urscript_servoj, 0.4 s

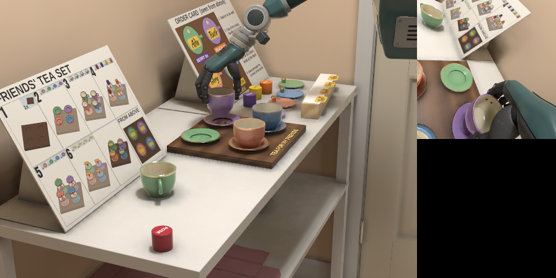R joints 34 85 -65 94 103 -26 -30, 458 -425 875, -1 0 -100, 91 42 -1, 67, tips 14 6 124, 21 88 125, 4 88 125, -13 83 122, -28 85 109. Torso joints 768. Base. Camera 206 1291 1433, 15 -92 -36, -99 -16 -2
servoj([0.6013, 1.4875, -1.1311, 1.6397, 1.8013, -0.4525, -0.5320])
rq_move(76)
set_thumb([0.014, 0.006, 0.124])
set_index([0.021, 0.088, 0.125])
set_middle([0.004, 0.088, 0.125])
set_ring([-0.013, 0.083, 0.122])
set_little([-0.028, 0.085, 0.109])
set_torso([0.768])
set_base([0.000, 0.000, 0.0000])

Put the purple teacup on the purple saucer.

servoj([0.5989, 1.4891, -1.1277, 1.6330, 1.8226, -0.4598, -0.5589])
rq_move(115)
set_thumb([0.015, 0.015, 0.124])
set_index([0.021, 0.082, 0.125])
set_middle([0.004, 0.085, 0.125])
set_ring([-0.013, 0.082, 0.122])
set_little([-0.028, 0.084, 0.109])
set_base([0.000, 0.000, 0.0003])
